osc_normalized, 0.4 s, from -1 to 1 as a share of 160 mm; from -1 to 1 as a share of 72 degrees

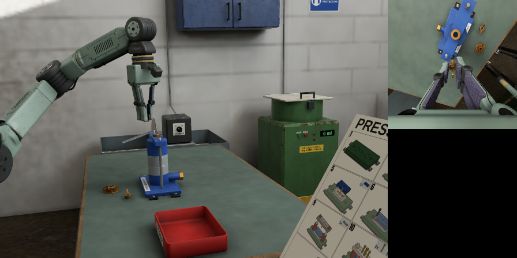R 672 45 207, 1 0 -100, -90 -43 -1, 15. Base. Camera 582 -1113 370, 19 96 -18, 98 -20 -3

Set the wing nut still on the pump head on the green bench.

[-0.299, 0.059, -0.035, 0.000, 0.002, -0.223, 1.00, 0.000, 0.000, 0.000]
